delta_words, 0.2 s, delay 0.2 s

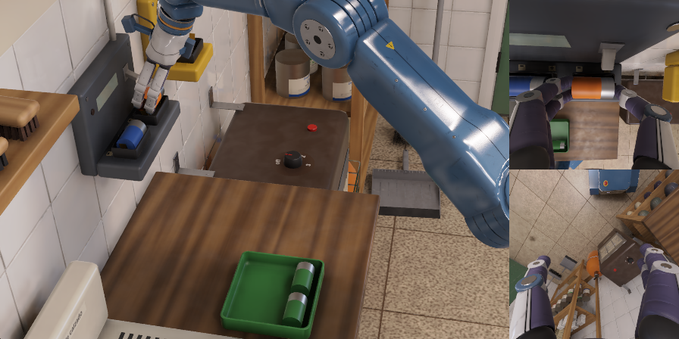R 445 607 1436, 0 100 0, -85 0 -53, 126, tips 0 -75 146, 12 74 147, -12 74 147. L -208 722 1233, -36 93 13, 25 -4 97, 55, tips 0 36 145, 12 -36 146, -12 -36 147. Camera 1009, -2 59 81, 100 4 0

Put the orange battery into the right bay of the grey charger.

R left 2 away 1 tipaway 0 L left 1 down 6 near 1 tipright 1 open 10t500505500i500496500m500496500
